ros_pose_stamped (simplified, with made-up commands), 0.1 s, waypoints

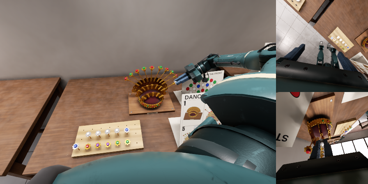R 384 -543 189, 39 69 -60, -87 50 1, 14. L 450 201 484, 0 0 -100, 0 -100 0, 110. Base. Head -36 46. Camera 95 -47 638, 57 -41 -72, -58 -81 0
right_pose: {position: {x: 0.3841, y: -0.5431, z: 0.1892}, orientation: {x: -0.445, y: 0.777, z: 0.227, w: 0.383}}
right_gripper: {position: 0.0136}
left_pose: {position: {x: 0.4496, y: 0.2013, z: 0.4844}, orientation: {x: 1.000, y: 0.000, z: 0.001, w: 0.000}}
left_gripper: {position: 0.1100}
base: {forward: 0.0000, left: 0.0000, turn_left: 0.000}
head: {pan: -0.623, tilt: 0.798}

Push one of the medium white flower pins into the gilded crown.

right_pose: {position: {x: 0.3873, y: -0.5369, z: 0.1811}, orientation: {x: -0.445, y: 0.777, z: 0.227, w: 0.383}}
right_gripper: {position: 0.0000}
left_pose: {position: {x: 0.4494, y: 0.2009, z: 0.4846}, orientation: {x: 1.000, y: 0.000, z: 0.001, w: 0.000}}
base: {forward: -0.0003, left: 0.0000, turn_left: -0.001}
head: {pan: -0.620, tilt: 0.796}
